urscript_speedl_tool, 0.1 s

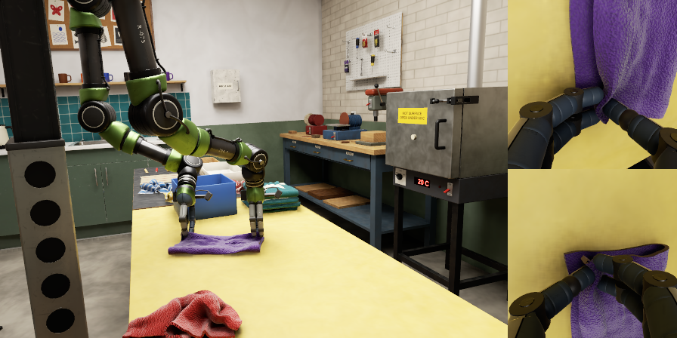R -4 395 1130, 2 94 -33, -4 -33 -94, 0, tips 0 -5 144, 12 9 146, -12 10 146. L -229 396 1151, 1 94 -33, -5 -33 -94, 0, tips 0 18 143, 12 2 144, -12 2 144. Base. Camera 1227, -1 17 99, 100 4 0

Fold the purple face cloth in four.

speedl(in_tool([0.006, -0.009, -0.004, 0.00, 0.00, 0.00]), a=5) # right
rq_move(173) # right
set_thumb([0.000, -0.052, 0.003]) # right
set_index([0.000, 0.033, 0.003]) # right
set_middle([0.000, 0.025, 0.007]) # right
speedl(in_tool([0.005, -0.009, -0.004, 0.00, 0.00, 0.00]), a=5) # left
rq_move(160) # left
set_thumb([0.000, 0.029, 0.007]) # left
set_index([0.000, -0.016, 0.002]) # left
set_middle([0.000, -0.012, 0.000]) # left
set_base([0.000, 0.000, 0.00])
